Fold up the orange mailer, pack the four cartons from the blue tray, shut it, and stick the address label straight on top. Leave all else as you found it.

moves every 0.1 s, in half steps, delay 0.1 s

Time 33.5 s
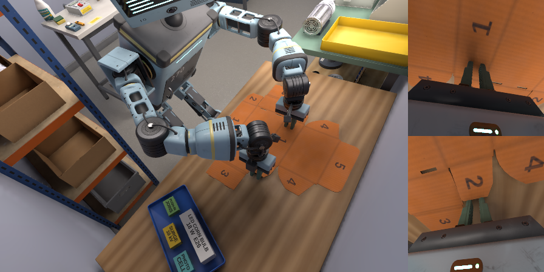C552 R511693339493599490579499438016e438627346 L551695392500600501422500562015e543631468

R510490509
hold
R509500508
hold
hold
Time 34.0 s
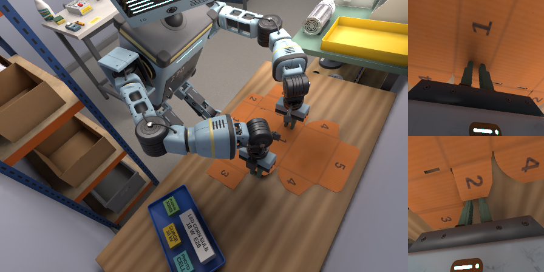C552 R511691340493599491579500438016e438627346 L551695392501600501422500562015e543631468

R511488513
R514476516
R520470523
R524472528
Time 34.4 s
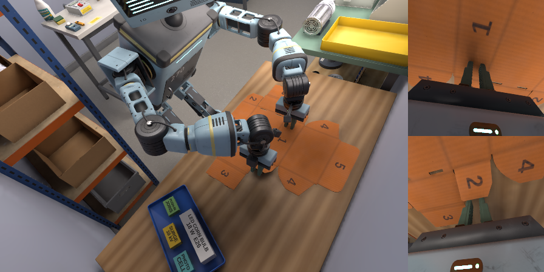C552 R513687341493599490578499438016e439625347 L551695392501600501422500562015e543631468

R529478535e521482512
R533486541504498499500
R540498548507498496500
R541510552512500492500
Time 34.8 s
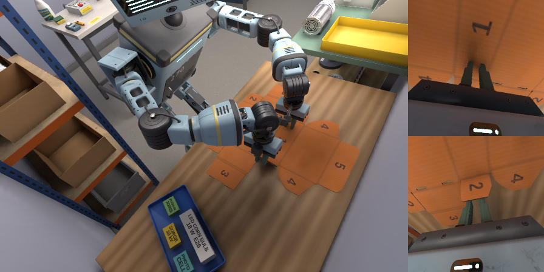C552 R518682348494599492579499439016e443622349 L551695392501600501422500562015e543631467

R540520550512500492500
R539530546510500492500
R532542538507500496500
R524546526
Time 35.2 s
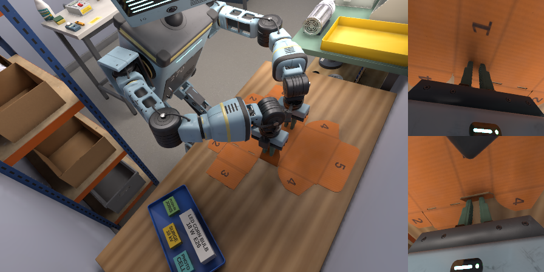C552 R526687359500600499579499438016e448626352 L551695392500600501422500562015e543631468

R514544516
R507536508e508512506 L501512504
R503522501 L515494520
L534476543504500499500
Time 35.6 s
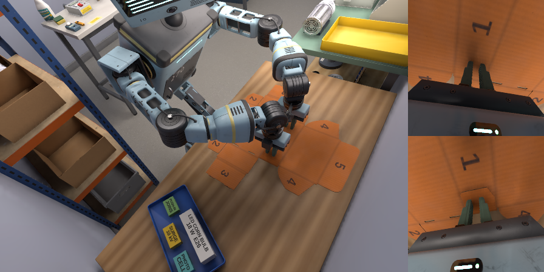C552 R529694362501600500579499438016e451630355 L551695392500600501422500562015e544631468

L553472562505500496500e539474552
L560488570507500496500e537480559
L561500574507500496500e535488558
L560504570509500495500
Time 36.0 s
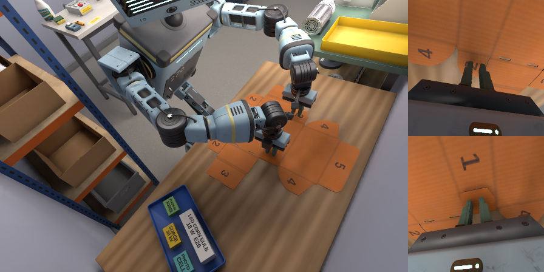C552 R529694362501600500579499438016e451629355 L562691407503600505422500562016e551628478

L546512554507500496500
L528524533505500496500
L515528514
L508524504
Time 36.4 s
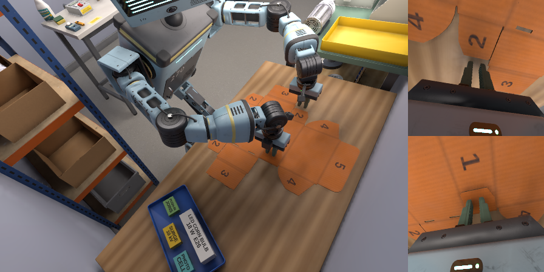C552 R529694362501600500579499438016e451629355 L571695417507599509422500562016e556629487

L502516499
hold
hold
L499506490
L494502483
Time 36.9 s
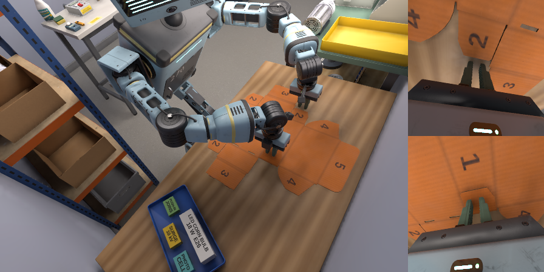C552 R529694362501600500579499438016e451629355 L571696417507599509422500562016e556629487

L490502478
L489502480
L494502487
L492500488
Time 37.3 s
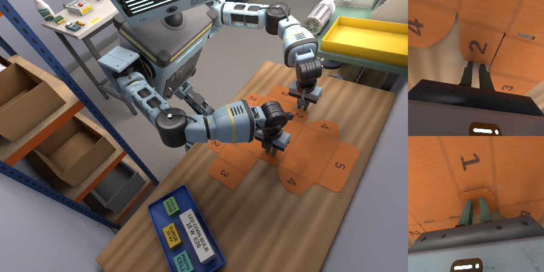C552 R529694362501600500579499438016e451629355 L570695415507599510421500562016e554630484

L492496488
L492492488
L492488488
L491486486
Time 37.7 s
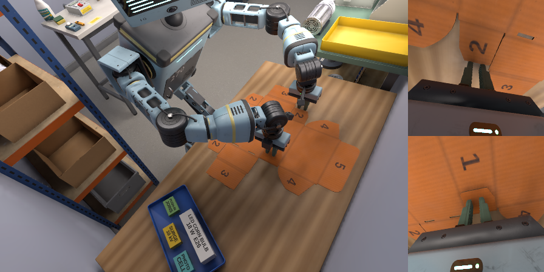C552 R529694362500600500579500438016e451629355 L570695414508599510421500562016e554629484

L491484486
L488480485497502503500
L488476483
L485476480
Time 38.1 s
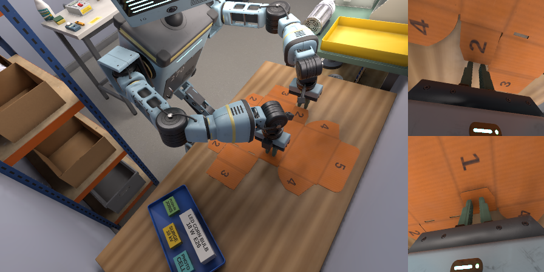C552 R529694362500600500579499438016e451629355 L569691414507599510422500562016e554627484

L481474475e493480486
L477474470
L471478464
L466486457
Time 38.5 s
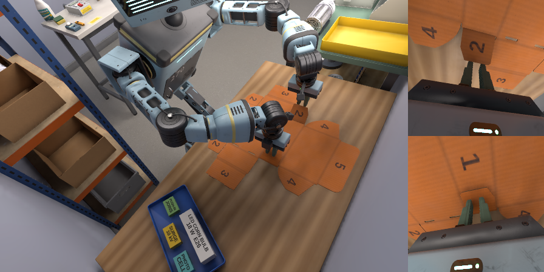C552 R529694362501600500579499438016e451629355 L566683410507599510422500562016e552623480

L462498450494500506500
L461510448490500508500
L462522450488500508500
L464532451488500508500
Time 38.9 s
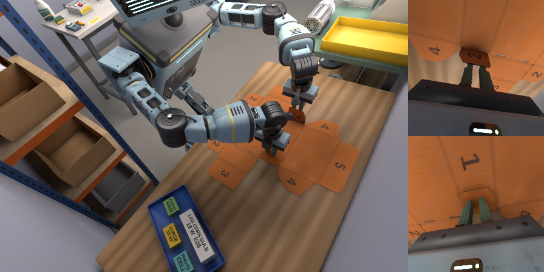C552 R529694362501600500579499438016e451629355 L559683401504600506422499562016e549624474

L471540459494500506500
L480546471
L488544483e486516484
L495536491
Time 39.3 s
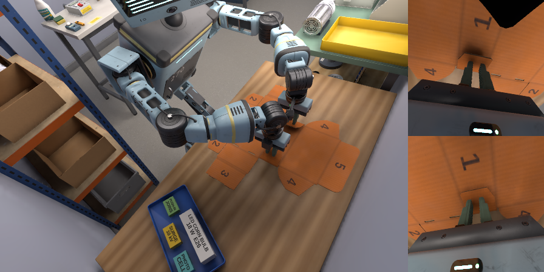C552 R529694362501600500579499438016e451630355 L552692392500600501422499562016e544630468

L498520494
L499518496
hold
hold
R503470501 L499470496
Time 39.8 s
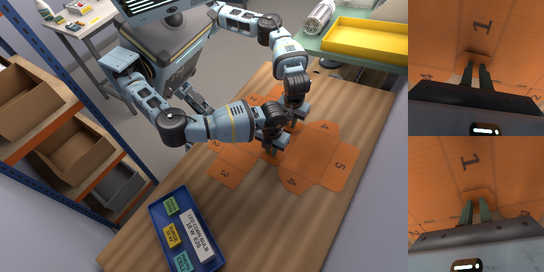C552 R529694362501600500579499438016e451630355 L552693392500600501422500562015e543630467

R499424503 L499426498
R488400508e486448490 L497404510
R472416522e474450486 L489416529
R450452538 L481448555501500497500
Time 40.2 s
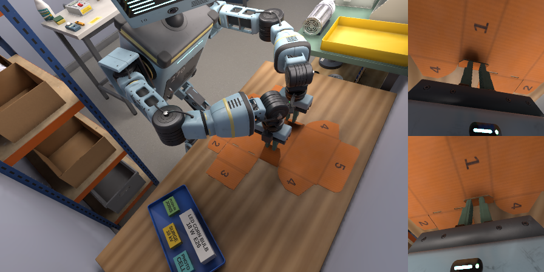C552 R528681363501600500579500438016e450623353 L551681392500600501422499562016e545624469

R428484554 L474480579503500497500e546478573
R415498565 L467496594506500498500e545486582
R411500568 L465498601506500498500e539488584
R410502569 L464502603506500498500
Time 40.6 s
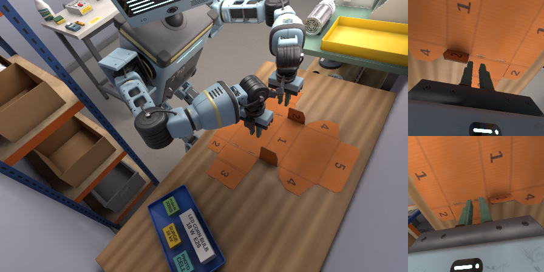C552 R511674376501600500579499438016e437618346 L545674411502600503422500562016e556618488

R411504568 L464502603506500498500
R418504562 L464504603506500498500
R430502554 L465502601506500498500e518494572
R452502538e485494494 L467502594506500498500e511490564
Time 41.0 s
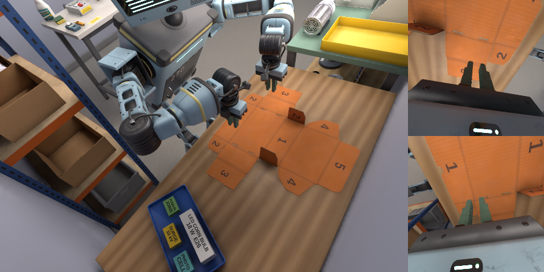C552 R493674390501600500579499438016e429620343 L537674434505600506422500563016e561617505

R471502520 L471502582
R490498508500500500500 L480500553502500499500
L488504532504500499500
L496500512
